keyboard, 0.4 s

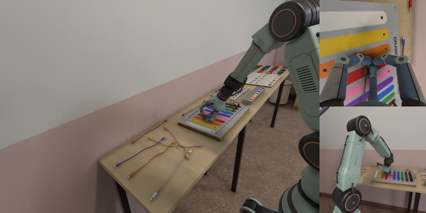R 214 468 800, -48 85 20, -5 -26 96, 5, tips 0 -11 132, 8 4 132, -9 7 133. Base. Camera 495, -4 42 91, 100 9 0

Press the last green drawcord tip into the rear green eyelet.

> x5
